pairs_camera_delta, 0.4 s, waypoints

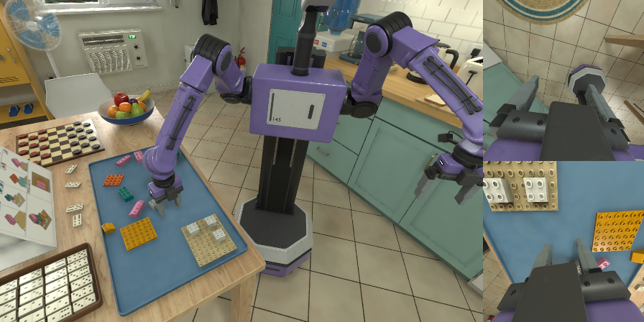R -244 160 855, -3 79 61, -75 38 -53, 49. L 542 95 683, -3 78 62, -98 -14 12, 94. Base. Camera 720, 3 -78 -62

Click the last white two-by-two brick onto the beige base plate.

R: position x=-72 y=-34 z=+42 rotation rx=+0.6 ry=-7.1 rz=-5.2 | L: position x=+0 y=+0 z=+0 rotation rx=-0.1 ry=+0.0 rz=+0.0 | base forward=+0 left=+0 turn_left=+0.0
